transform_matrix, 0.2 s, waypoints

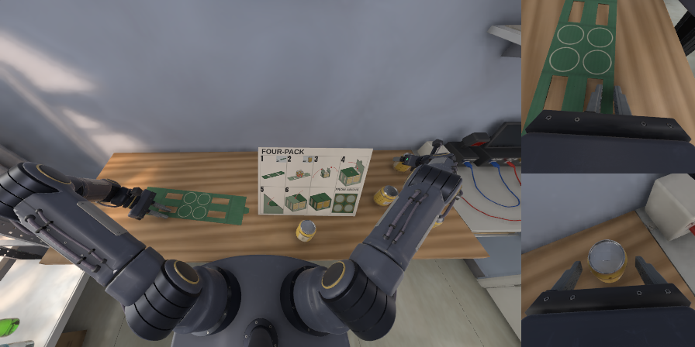R 610 -724 66, 67 -23 -71, -32 -95 0, 95. L 361 406 16, -8 -70 -71, -99 12 0, 20. Base. Head 0 53. Camera 48 0 717, 60 0 -80, 0 -100 0
right matrix: 0.671 -0.323 0.668 0.610 -0.229 -0.946 -0.228 -0.724 0.706 0.000 -0.709 0.066; gripper: 0.095
left matrix: -0.085 -0.993 -0.082 0.361 -0.705 0.118 -0.700 0.406 0.704 -0.002 -0.710 0.016; gripper: 0.020
base: 0.000 0.000 0.000
head: 0.000 0.923

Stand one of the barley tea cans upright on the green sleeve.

right matrix: 0.668 -0.323 0.670 0.616 -0.226 -0.946 -0.231 -0.725 0.709 0.003 -0.705 0.060; gripper: 0.055
left matrix: -0.151 -0.977 -0.149 0.321 -0.687 0.213 -0.695 0.397 0.710 -0.002 -0.704 0.016; gripper: 0.014
